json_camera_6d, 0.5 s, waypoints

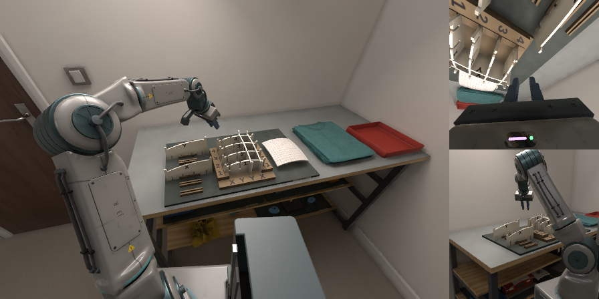R -47 -109 767, 32 42 85, -77 -40 49, 22. Base. Head -93 39. Camera 592, 0 -77 -63
{"arm": {"position": [-0.047, -0.109, 0.767], "rotation": [-0.550, 0.812, -0.196, -0.771, -0.403, 0.493], "gripper": 0.022}, "base": [0.000, 0.000, 0.000], "head": [-1.616, 0.686]}

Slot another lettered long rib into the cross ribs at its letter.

{"arm": {"position": [-0.108, -0.109, 0.770], "rotation": [-0.776, 0.630, 0.040, -0.427, -0.570, 0.702], "gripper": 0.022}, "base": [0.000, 0.000, 0.000], "head": [-1.615, 0.686]}
